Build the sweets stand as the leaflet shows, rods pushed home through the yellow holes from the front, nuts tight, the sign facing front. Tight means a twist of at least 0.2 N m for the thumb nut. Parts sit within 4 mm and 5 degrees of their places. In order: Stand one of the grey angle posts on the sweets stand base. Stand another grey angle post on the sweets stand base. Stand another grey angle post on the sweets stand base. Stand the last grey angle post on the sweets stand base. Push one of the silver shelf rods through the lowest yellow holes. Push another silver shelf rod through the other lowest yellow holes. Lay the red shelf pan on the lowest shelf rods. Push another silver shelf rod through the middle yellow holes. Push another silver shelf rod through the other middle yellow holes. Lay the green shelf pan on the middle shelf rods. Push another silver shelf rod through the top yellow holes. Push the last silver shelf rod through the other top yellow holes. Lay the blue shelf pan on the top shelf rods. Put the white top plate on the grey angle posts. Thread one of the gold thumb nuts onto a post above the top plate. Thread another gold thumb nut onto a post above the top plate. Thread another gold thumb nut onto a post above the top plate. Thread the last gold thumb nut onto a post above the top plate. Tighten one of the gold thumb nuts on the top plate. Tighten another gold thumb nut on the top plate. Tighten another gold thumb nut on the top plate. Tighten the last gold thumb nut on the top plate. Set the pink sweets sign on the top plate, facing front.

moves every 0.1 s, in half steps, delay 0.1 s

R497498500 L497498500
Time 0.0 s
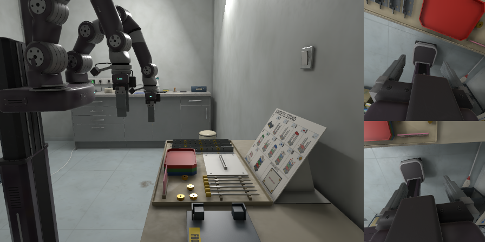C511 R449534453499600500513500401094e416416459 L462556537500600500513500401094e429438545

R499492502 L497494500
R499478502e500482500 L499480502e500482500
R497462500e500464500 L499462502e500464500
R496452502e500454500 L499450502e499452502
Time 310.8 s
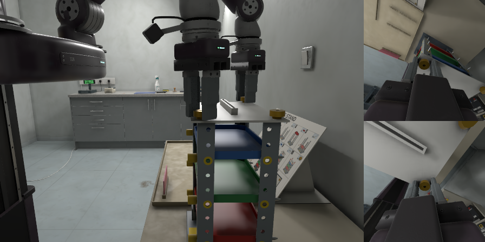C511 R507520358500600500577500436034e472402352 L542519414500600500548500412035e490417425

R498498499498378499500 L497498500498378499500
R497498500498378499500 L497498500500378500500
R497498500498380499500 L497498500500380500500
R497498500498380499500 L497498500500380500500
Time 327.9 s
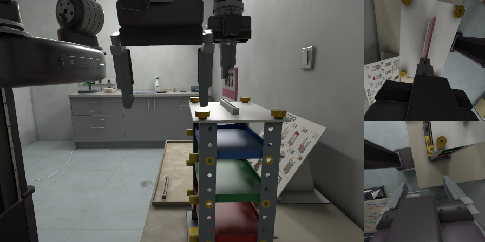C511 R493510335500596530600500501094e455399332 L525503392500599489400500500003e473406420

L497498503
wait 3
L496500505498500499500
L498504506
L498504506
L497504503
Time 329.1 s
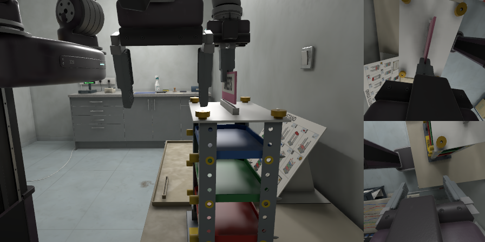C511 R493510335500596530600500501094e455399332 L525505392500599488400500500003e473407420

hold
hold
hold
L496500502
L497504500502498501500
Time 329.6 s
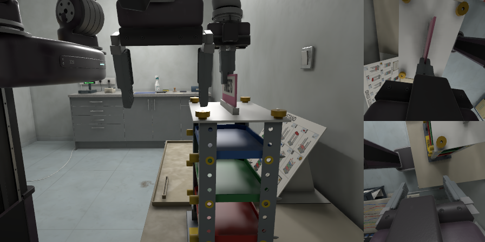C511 R493510335500596530600500501094e455399332 L525506393500599488400500500003e474407420

L497508500
L497510500503500500500
L497510500
L497508500
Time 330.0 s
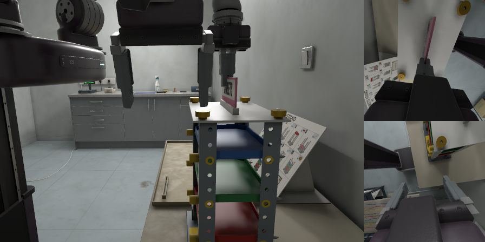C511 R493510335500596530600500501094e455399332 L525508392500599490400500500003e475409419

L497506503
L497502503
L497500503500500500500
hold
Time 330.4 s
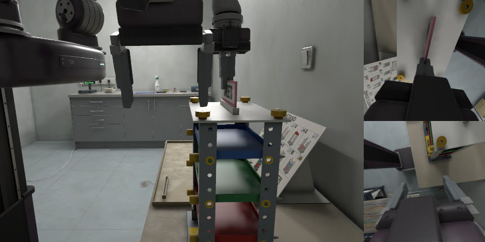C511 R493510335500596530600500501094e455399332 L525509392500600490400500500003e475409419

hold
L497500500500500500521
hold
hold
L497498503
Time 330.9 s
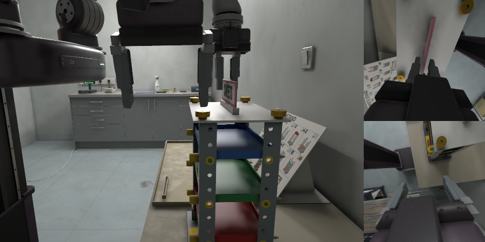C511 R493510335500596530600500501094e455399332 L525509392500600490400500500024e475409419

L497488503
L499468502
L496450505500500500540
L491440514498500499540
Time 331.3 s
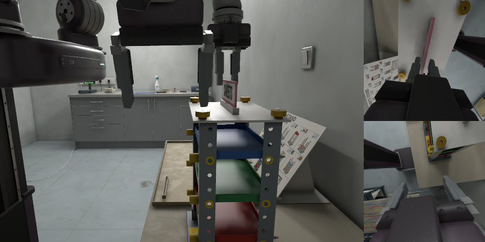C511 R493510335500596530600500501094e455399332 L525504392500600490400500500033e473406420

L482448534497500500540
L467470564494500501532
L456490583494500501500
L453498591494500501500
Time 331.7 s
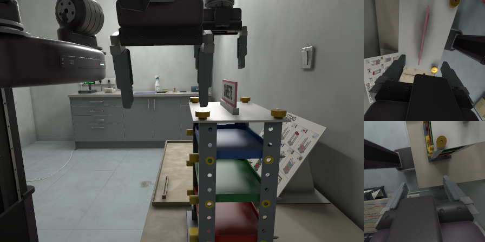C511 R493510335500595530600500501094e455399332 L520497404501599487400501500094e465399427

L451504590493500502500
L448512587493500502500
L445520582492500501500
L440528578492500501500
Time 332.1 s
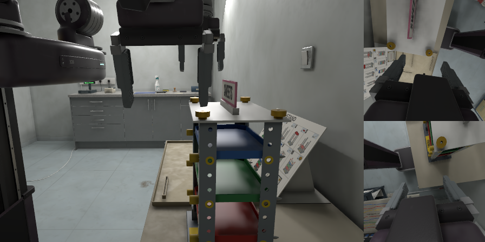C511 R493510335500596530600500501094e455399332 L510499422501598480400501500094e458396437

L436534574492500501500e483498536
L432540569492500501500e489504535
L436540561492500501500e495508535
Re500502500 L446536552492500501500e505506535
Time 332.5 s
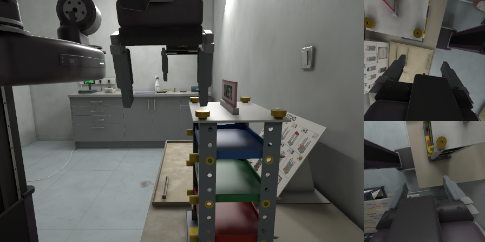C511 R493510335500596530600500501094e455399332 L497507436501596473400500500094e455397444

L462524536
L482512516
L495504503
hold
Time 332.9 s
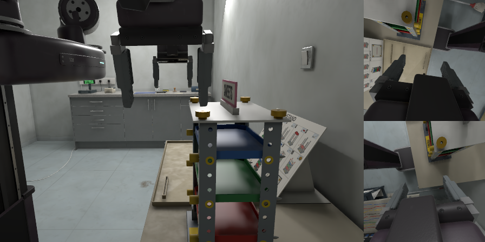C511 R493510335500596529600500501094e455399332 L492510441500596471400500500094e456397448

hold
hold
hold
hold
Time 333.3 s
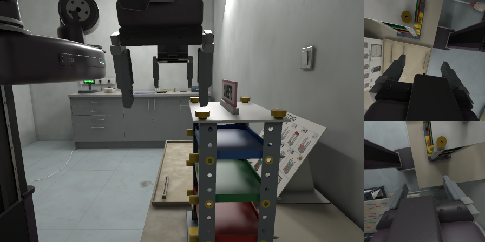C511 R493510335500596530600500501094e455399332 L492511441500596471400500500094e456397448

hold
hold
hold
hold
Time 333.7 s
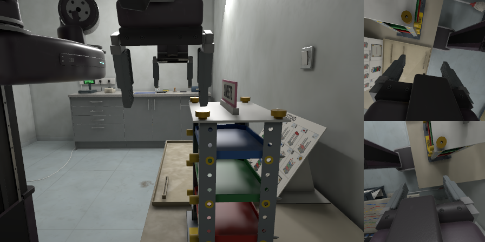C511 R493510335500596529600500501094e455399332 L493511441500596471400500500094e456397448

hold
hold
hold
hold
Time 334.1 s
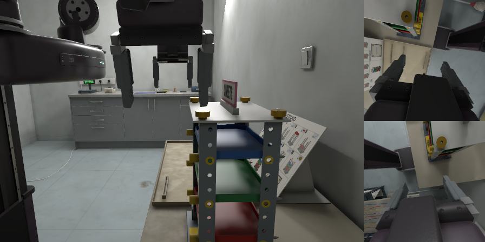C511 R493510335500596530600500501094e455399332 L493511441500596471400500500094e456397448

done
